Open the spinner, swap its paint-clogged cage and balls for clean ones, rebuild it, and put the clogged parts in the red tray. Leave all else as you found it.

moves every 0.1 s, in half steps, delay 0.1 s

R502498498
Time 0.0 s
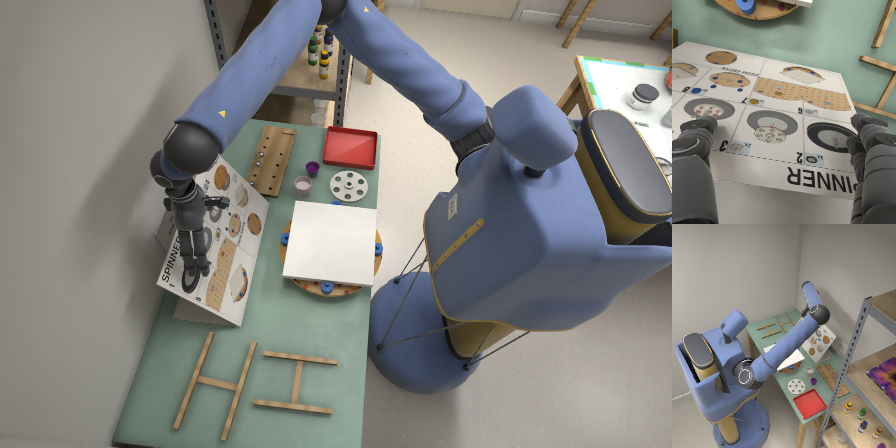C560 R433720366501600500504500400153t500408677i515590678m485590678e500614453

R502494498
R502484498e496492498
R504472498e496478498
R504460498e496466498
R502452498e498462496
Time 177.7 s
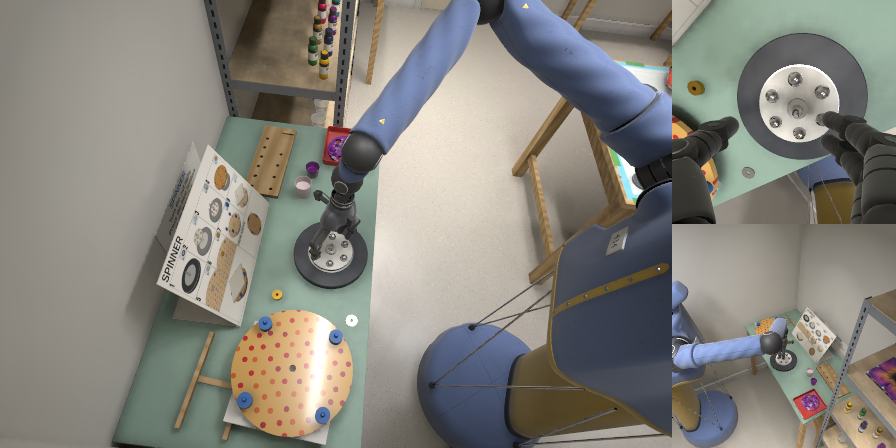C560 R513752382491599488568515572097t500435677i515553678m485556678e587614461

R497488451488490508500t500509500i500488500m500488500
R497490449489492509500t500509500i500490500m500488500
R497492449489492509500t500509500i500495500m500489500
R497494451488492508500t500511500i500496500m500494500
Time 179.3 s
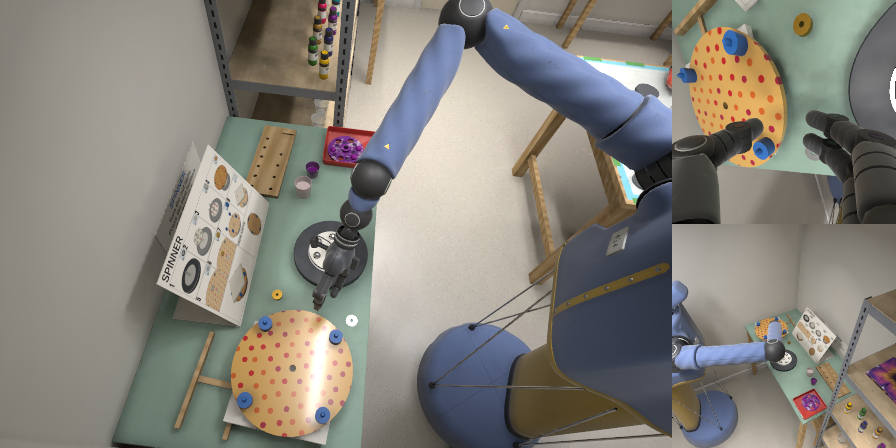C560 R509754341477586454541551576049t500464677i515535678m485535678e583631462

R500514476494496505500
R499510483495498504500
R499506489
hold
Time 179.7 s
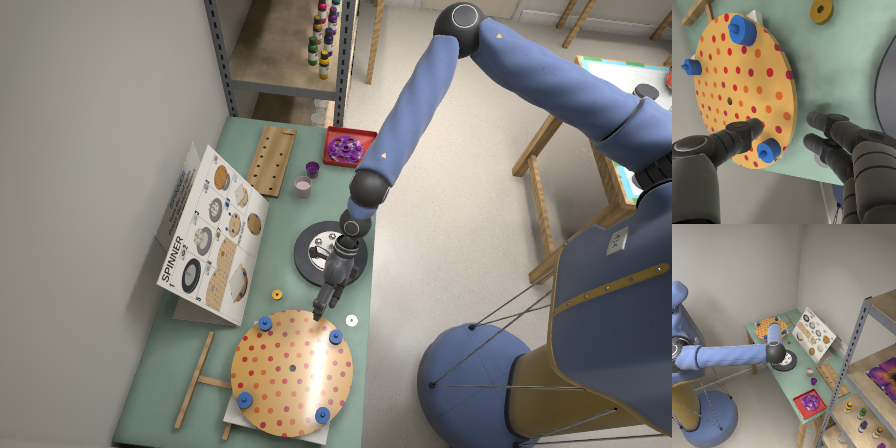C560 R509757336476583450537556575049t500464677i515535678m485535678e582637462

hold
hold
R496518486
R491538476e481528478
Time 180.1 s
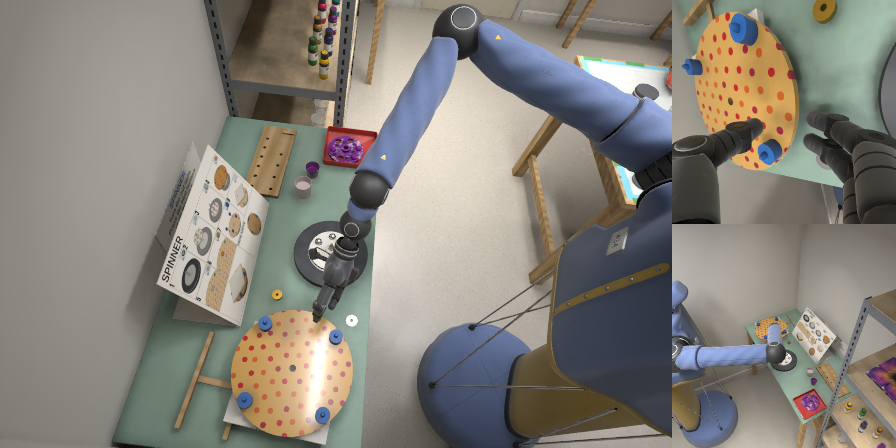C560 R509758335475583450537556574049t500464677i515535678m485535678e582637462

R493546475500498500500e481532478
R495536485t500501500i500499500
R498526490t500504499i500497499m500497499
R500518491t500503500i500496500m500497500
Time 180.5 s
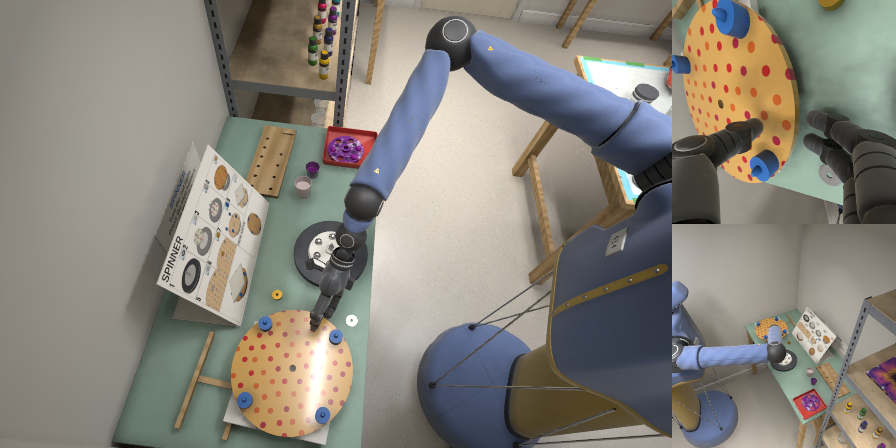C560 R507766332476583449536556575049t500464677i515535678m485535678e578643457

R497510488495500502500t500505499i500496499m500496499
R494504487489500505500t500511497i500491498m500491498
R496502486488502508500t500500501i500499500m500500501
R497500488486502508500t500502500i500498500m500499500
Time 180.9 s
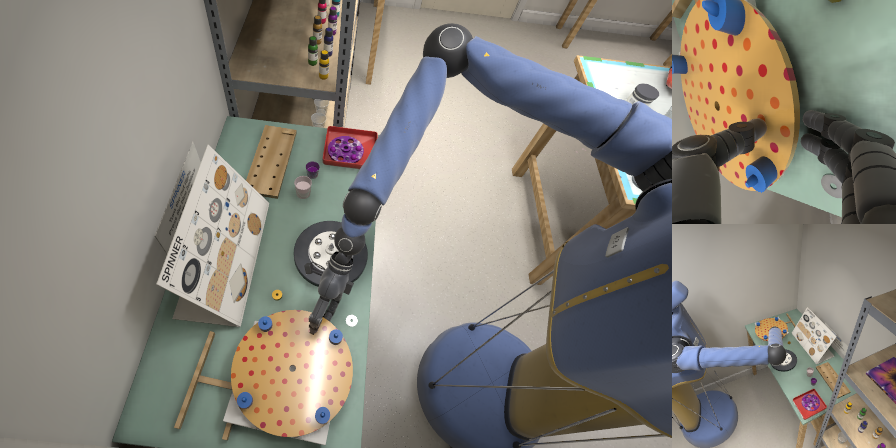C560 R506769330475580446535559572039t500469675i515530677m485531677e578647458

R498500490484500507500t500502501i500499501m500499501
R499502492482500508500
R499502494481500511500i500497500m500497500
R500502496483500510500t500503500i500497500m500497500
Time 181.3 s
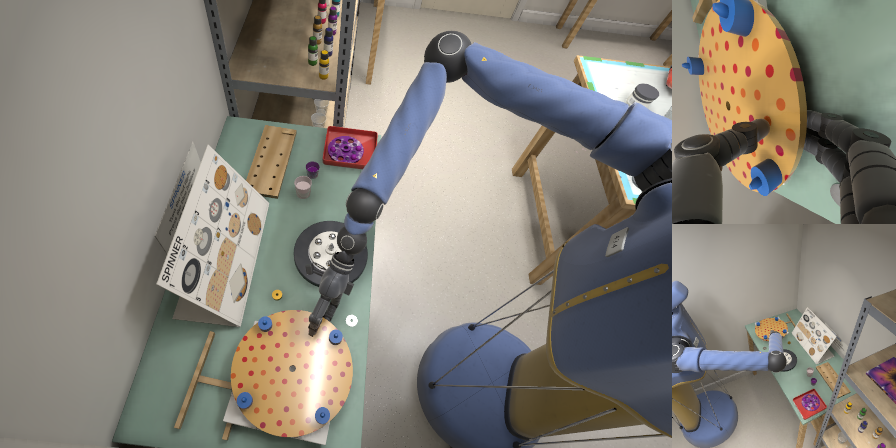C560 R505769328470573438532569565033t500472676i515528678m485528678e582655464

R501500497487500506500t500503500i500497500m500497500
Ri500497500
Rt500503499i500497499m500497499
Rt500504499
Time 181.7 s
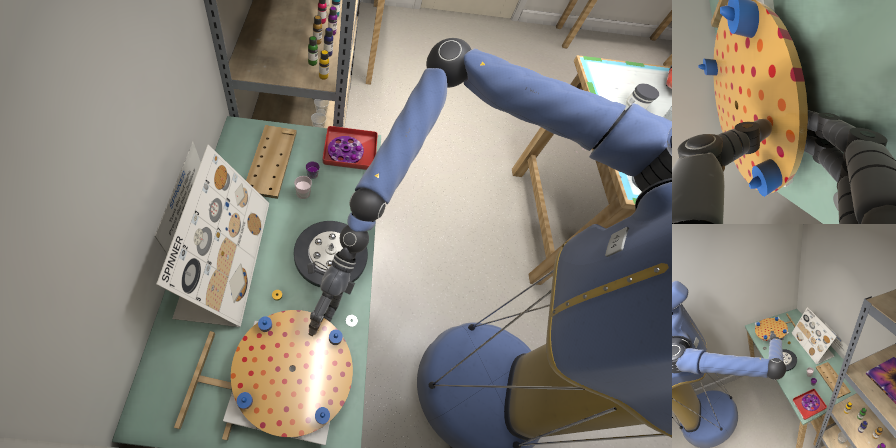C560 R505769327467565432529576559028t500474676i515524678m485525677e585662468

R501500497i500498500m500498500
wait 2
Ri500499500m500498500
Rt500503500i500498500
hold
Rt500504500m500499500
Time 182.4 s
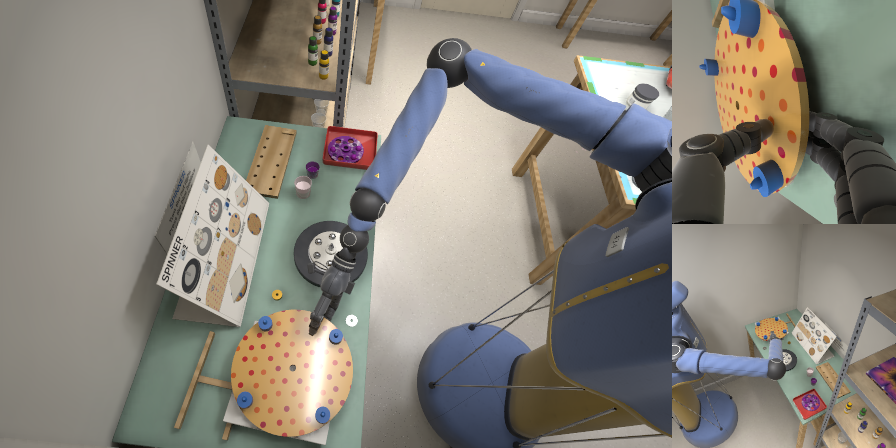C560 R505769327467565432529576558023t500476676i515521677m485522677e585663468

Rt500504499i500499500m500499500
Ri500499500m500499500
Rm500499500
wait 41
R501482497495500502500
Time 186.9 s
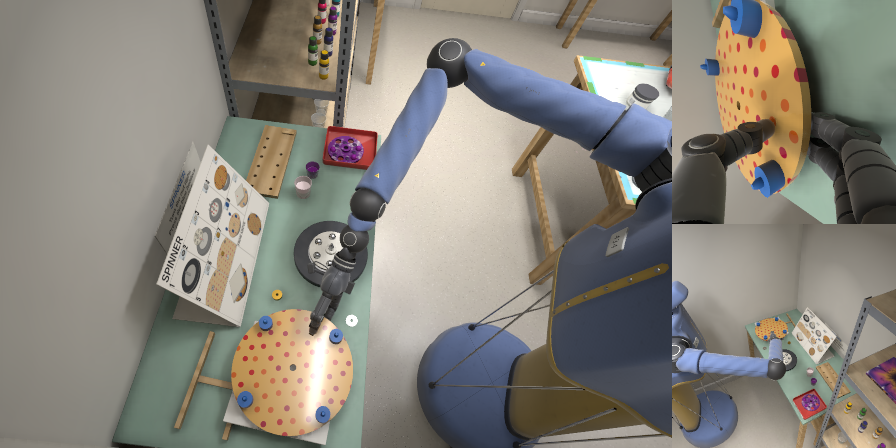C560 R505769327467565432529576558020t500478676i515519677m485520677e585663468

R501466497487500506500e519508522
R501458497483500510500t500503499i500497499m500498499
R500462496481500511500t500503500m500496499
R499468494479500512500t500503500i500495499
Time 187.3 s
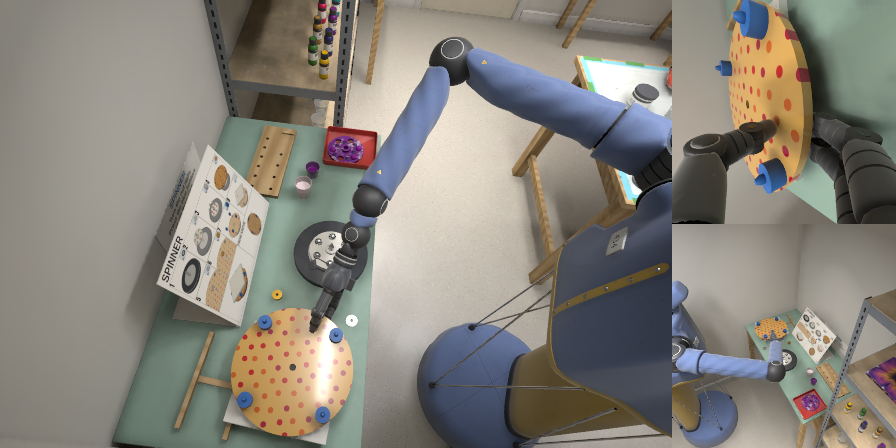C560 R505764327465558427526581553019t500480675i515522678m485522678e588664472

R499468492479500512500t500503499i500494498m500495499
R499470492478500510500t500504499i500493498m500494499
R499468492478500510500t500505499i500493498m500494499
R498472490478500510500t500504499i500493498m500494498
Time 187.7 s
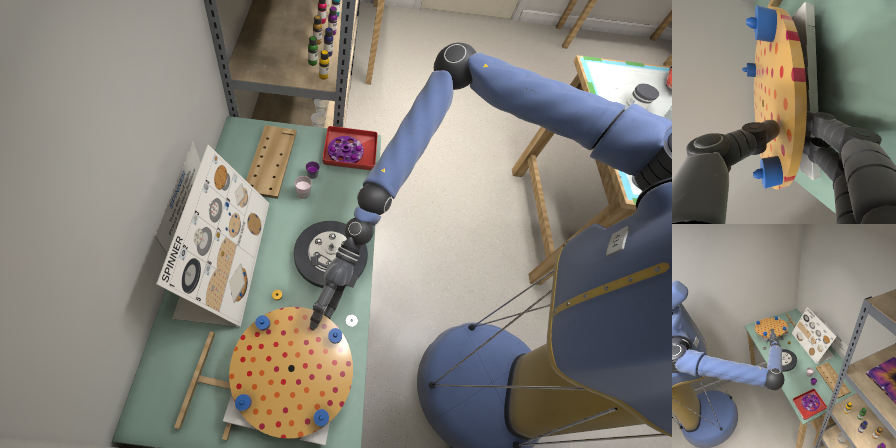C560 R504757326461544419519590540013t500484674i515519677m485520677e594672477

R498472490477500513500t500505499i500493498m500493498
R497472488477500513500t500505498i500492498m500493498
R497470488478500510500t500506498m500492498
R497470488478500510500t500508497i500493498m500491498
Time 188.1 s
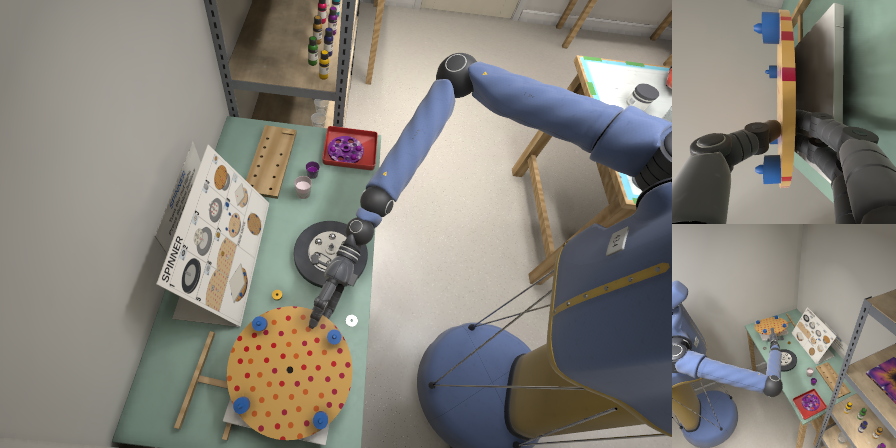C560 R503751324458528414512596525008t500486674i515516677m485518677e598681479

R496472486478500510500t500509496i500493498
R496474486479500512500t500510496i500492498m500490497e509548491
R496472486479500512500t500512495i500491498e507544490
R499464492485500507500t500513494i500491497m500490497
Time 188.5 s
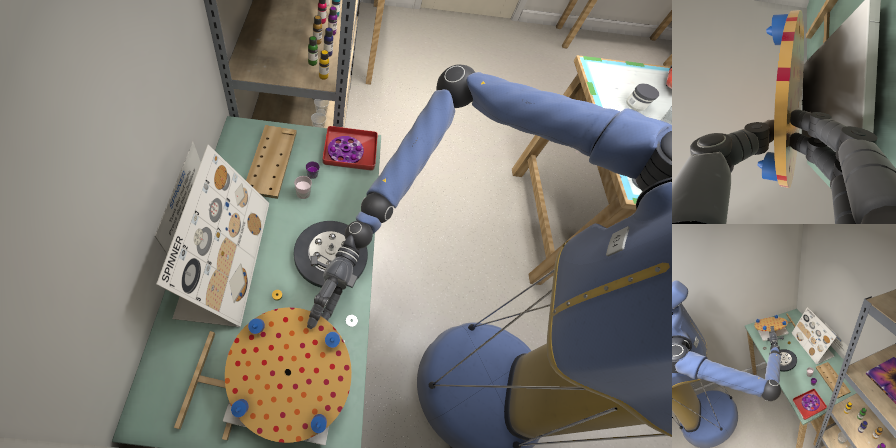C560 R502744322457510410504599509009t500485675i515515677m485517677e601692478

R501456497t500514493i500491497m500489497
R503448501496502502500t500516492m500489496
R505448502i500490496
R503454501t500518491i500489496m500489496
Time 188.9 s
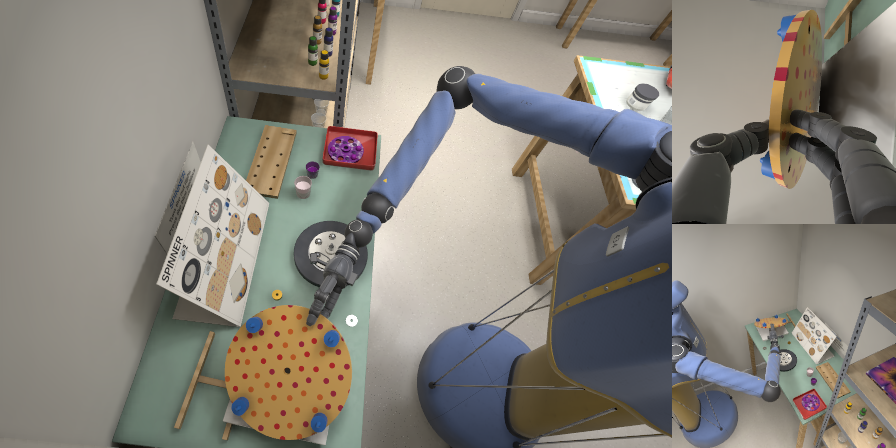C560 R502737321456506410503600505009t500484676i515515677m485516677e602690480

R502462499
R501478497t500520490i500487496m500488496
hold
R501496497495500502500t500522489i500486496m500486496
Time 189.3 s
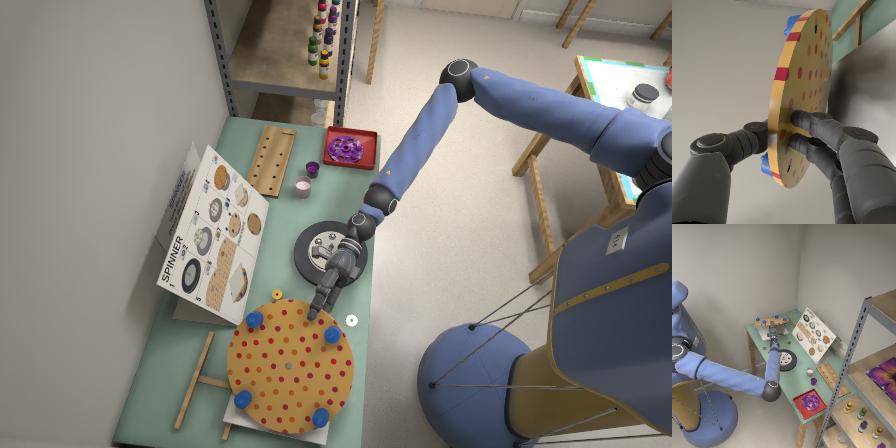C560 R502730322456507410503600506011t500484676i515516677m485517677e602686482

hold
Rt500523488i500485495m500485495
R503496503495500504500
R514500522494504505500t500524487i500483495m500484495e521508517
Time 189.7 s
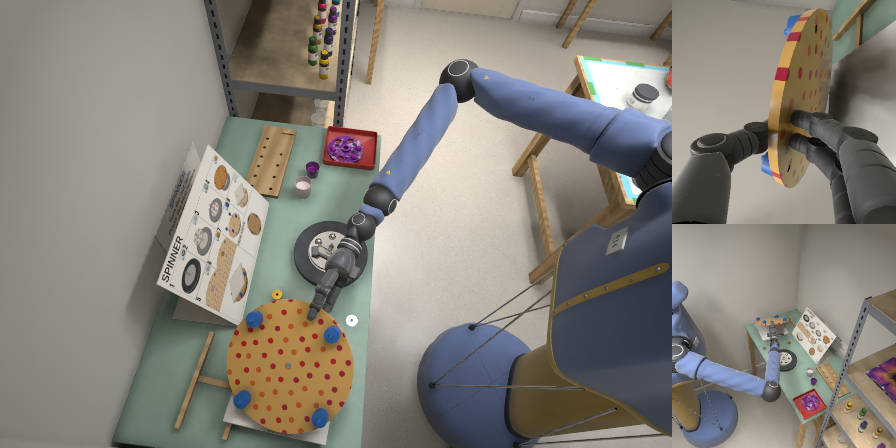C560 R502730322456506410503600505010t500484676i515516677m485517677e602687482

R529504548493510508500e547518536
R544506577490516511500t500526486i500482494m500483494e578532555
R554510594488520512500e595544560
R557514601488522512500t500527484i500482493m500482493e607546561
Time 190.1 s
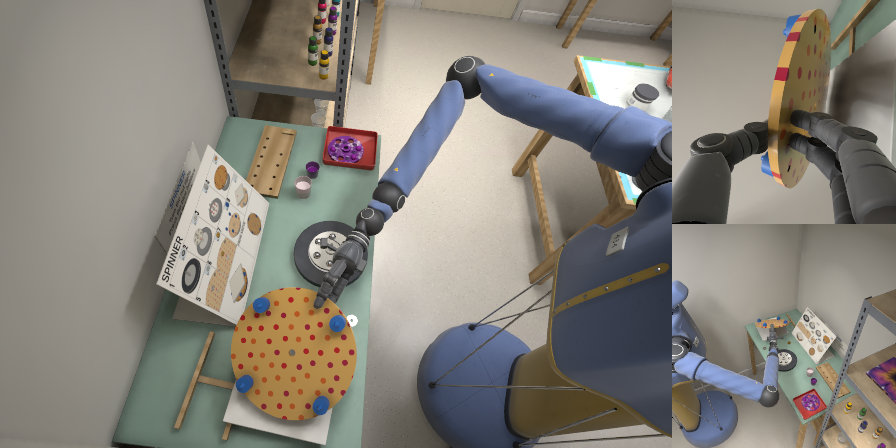C560 R507731332450502413499600503010t500484676i515516677m485516677e611688488

R556514600488522512500e609546556
R555514598486522513500t500528484i500481493m500481493e609544551
R555512598486522513500t500529483i500480493e608542543
R555512598486522513500e607540537
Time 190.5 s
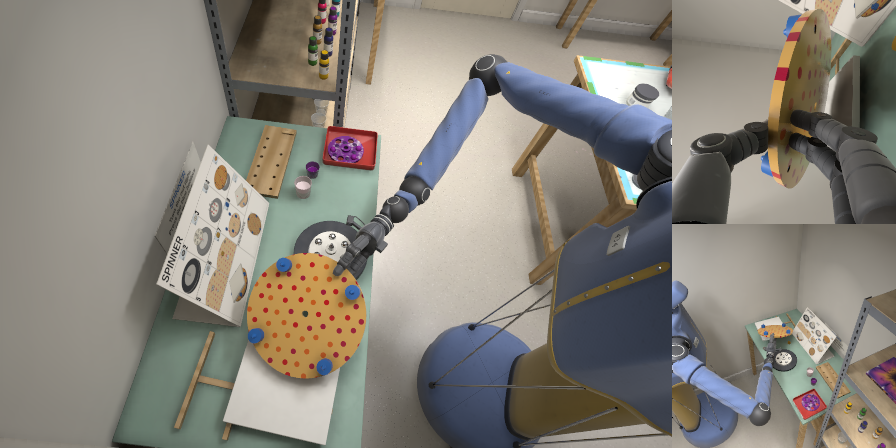C560 R519735354437494423493600498010t500484676i515516677m485516677e632694501

R556512600485522511500t500530482i500479492m500480492e604536532
R554514599483520512500t500531481m500479492e600534527
R554514599484520514500
R554514599484522514500t500532480i500478491m500478491
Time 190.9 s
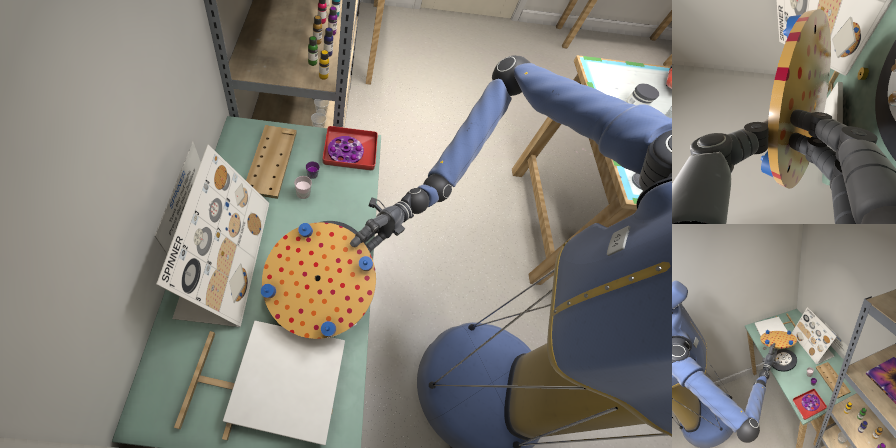C560 R530738376426485434487599492010t500484676i515516677m485516677e654700508

R555514596485522511500
R547516584485518511500e568520509
R538524569487516510500
R521536537
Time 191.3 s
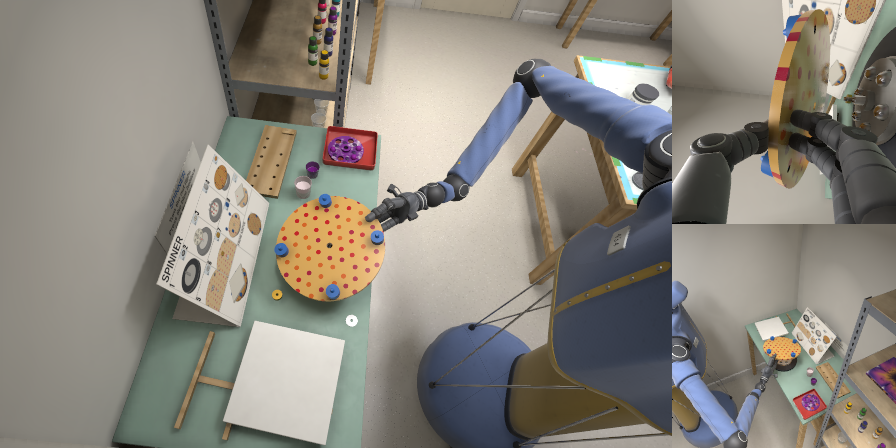C560 R541742397418477447481597487009t500485676i515516677m485516677e673703511

R508542512494504507500
R499526498
hold
hold
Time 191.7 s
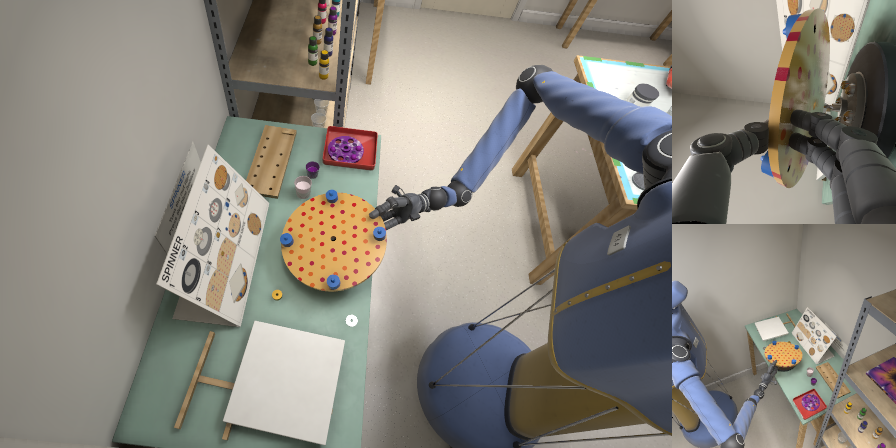C560 R543749403416474452478597486009t500485676i515516677m485516677e676708510

hold
hold
R500496496499500507500
R498494495498500505500
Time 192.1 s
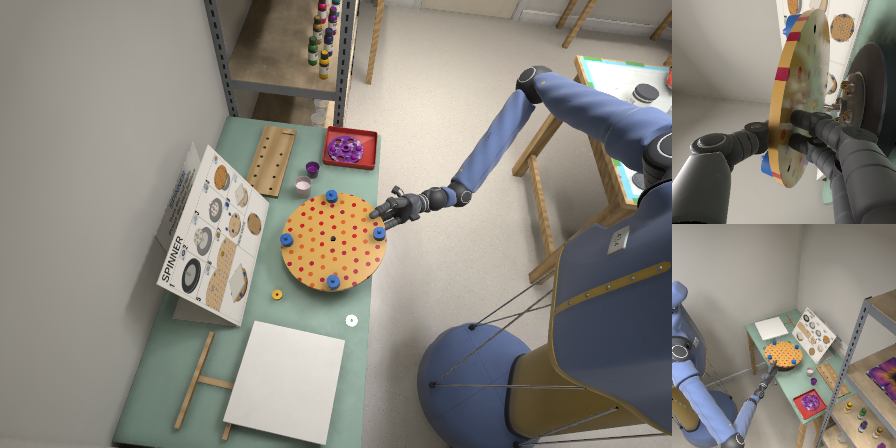C560 R543749403416474452478597486009t500485676i515516677m485516677e676708510

R498490495501500502500
R498494495t500533480m500479492
R500506496499500503500
R500516496
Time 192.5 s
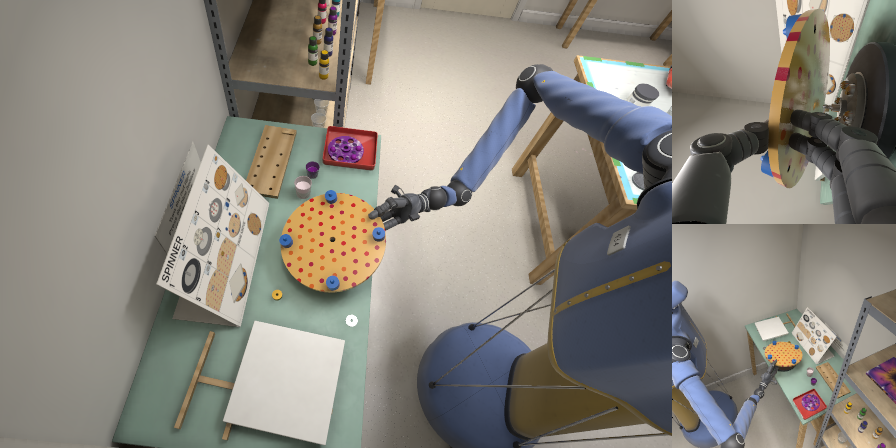C560 R543749402416476451479597487009t500485676i515516677m485516677e676707510

R499514498499500503500
R498510496500500500500
R498508496500500500500
R500508496504498494500e501480511
